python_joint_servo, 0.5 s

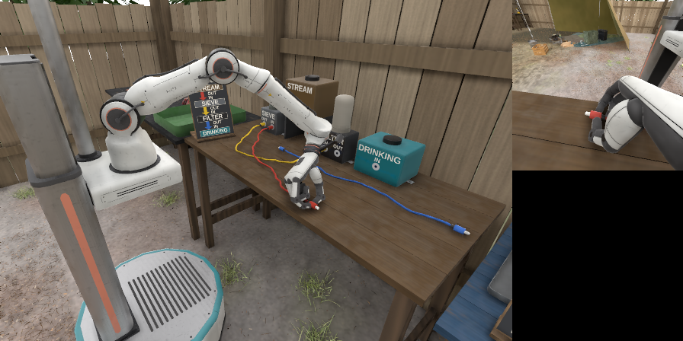R joints 31 61 69 -69 99 156, 480 -472 8, -8 -53 -85, -99 16 -1, 1, tips 24 50 153, 27 83 155, 9 61 100, -14 57 89, -30 56 80. Torso joints 526. Base. Camera -156 -961 579, 55 69 -48, 78 -63 -1
arm.servo_j([0.534, 1.060, 1.212, -1.199, 1.727, 2.726])
arm.gripper.move(0.001)
arm.move_thumb(0.024, 0.050, 0.153)
arm.move_index(0.027, 0.083, 0.155)
arm.move_middle(0.009, 0.061, 0.100)
arm.move_ring(-0.014, 0.057, 0.089)
arm.move_little(-0.030, 0.056, 0.080)
torso.move(0.526)
base.move(0.000, 0.000, 0.000)

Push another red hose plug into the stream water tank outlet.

arm.servo_j([0.534, 1.021, 1.226, -1.209, 1.755, 2.699])
arm.move_thumb(0.026, 0.061, 0.149)
arm.move_index(0.028, 0.072, 0.150)
arm.move_middle(0.009, 0.061, 0.092)
arm.move_ring(-0.014, 0.058, 0.082)
arm.move_little(-0.030, 0.058, 0.075)
